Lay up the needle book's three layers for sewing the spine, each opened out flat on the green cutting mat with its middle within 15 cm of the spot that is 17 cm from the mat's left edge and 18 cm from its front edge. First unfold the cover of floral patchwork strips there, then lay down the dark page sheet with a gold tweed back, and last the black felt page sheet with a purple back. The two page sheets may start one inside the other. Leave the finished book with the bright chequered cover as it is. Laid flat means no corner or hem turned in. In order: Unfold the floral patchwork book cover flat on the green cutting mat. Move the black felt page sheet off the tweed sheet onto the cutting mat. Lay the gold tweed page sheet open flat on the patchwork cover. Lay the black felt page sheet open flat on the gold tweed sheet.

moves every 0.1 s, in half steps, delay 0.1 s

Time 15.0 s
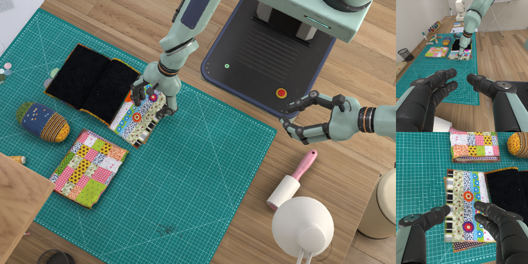C570 R476834385469592475421490561052t500463677i515535678m485539678e536703446 L569777356422557526535506593020t500522676i515479678m485479678e653689407

hold
R503500500
hold
hold
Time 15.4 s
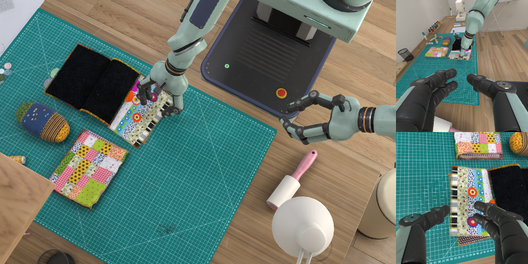C570 R480834386468591475421489561051t500463677i515535678m485536678e540703446 L569777356422557526535506593020t500522676i515479678m485479678e653689407

R492514512500496500500t500499500i500501500m500501500
R485528523500490500500t500497500i500503500m500503500
R485534523499490498500
R493530511t500503500i500498500m500497500
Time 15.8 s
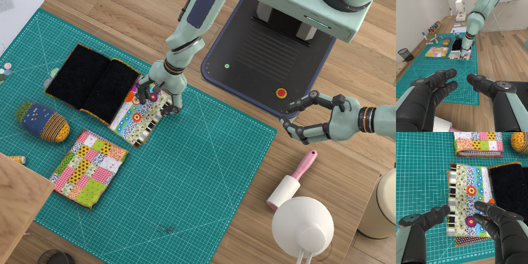C570 R479837388469591475420489558052t500462677i515536678m485537678e536703447 L569777356422557526535506593020t500522676i515479678m485479678e653689407

R501518502500498500500t500504499m500497499
R503512500t500513497i500490498m500489498 L502500499
R503512500504500502500t500523493i500483495m500480495
R504510502t500530490i500478494m500474493
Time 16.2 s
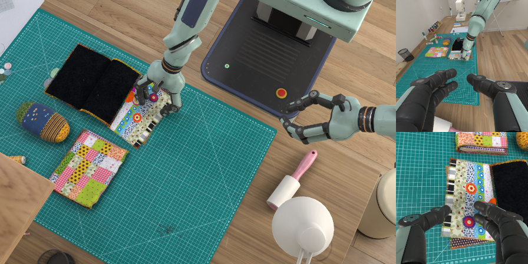C570 R478840389470591472418490556049t500464676i515534678m485538678e532703447 L569777356422557526535506593020t500522676i515479678m485479678e653689407

R510508497t500524491i500481494m500474493
R510506497500502500500t500516494i500485496m500477494
R507504496501502502500t500507500i500491499m500485498
R507502496t500502502i500495501m500492500
